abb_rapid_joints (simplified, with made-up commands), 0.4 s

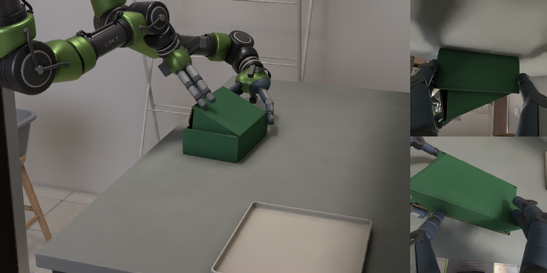R joints -64 6 98 -8 -67 124, 393 187 102, 64 -15 -75, 18 -92 34, 113, tips 0 -67 145, 12 63 147, -12 64 147. L joints 38 7 75 65 -86 149, 458 289 40, -9 -83 -56, 99 -11 0, 126, tips 0 75 145, 12 -70 147, -12 -75 145. Torso joints 718. Base. Camera 721 -1247 558, -21 91 -35, 97 23 2
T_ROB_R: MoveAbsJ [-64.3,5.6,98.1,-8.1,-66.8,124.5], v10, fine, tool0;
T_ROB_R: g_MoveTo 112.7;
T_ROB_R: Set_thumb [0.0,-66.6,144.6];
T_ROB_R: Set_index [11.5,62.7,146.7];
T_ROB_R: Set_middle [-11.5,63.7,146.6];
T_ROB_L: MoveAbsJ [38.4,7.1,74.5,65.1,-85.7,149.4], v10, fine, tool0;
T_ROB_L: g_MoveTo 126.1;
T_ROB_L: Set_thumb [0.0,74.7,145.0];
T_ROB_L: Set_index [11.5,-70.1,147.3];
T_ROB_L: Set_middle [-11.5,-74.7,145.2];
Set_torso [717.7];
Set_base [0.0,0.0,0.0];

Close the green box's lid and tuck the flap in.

T_ROB_R: MoveAbsJ [-63.5,6.5,97.3,-7.2,-68.2,122.0], v20, fine, tool0;
T_ROB_R: g_MoveTo 106.2;
T_ROB_R: Set_thumb [0.0,-61.1,146.4];
T_ROB_R: Set_index [11.5,63.0,146.8];
T_ROB_R: Set_middle [-11.5,62.6,146.7];
T_ROB_L: MoveAbsJ [38.4,7.0,74.6,65.1,-85.9,149.2], v10, fine, tool0;
T_ROB_L: g_MoveTo 115.1;
T_ROB_L: Set_thumb [0.0,62.3,149.1];
T_ROB_L: Set_index [11.5,-58.4,150.4];
T_ROB_L: Set_middle [-11.5,-72.1,146.4];
Set_base [0.0,-0.1,0.0];
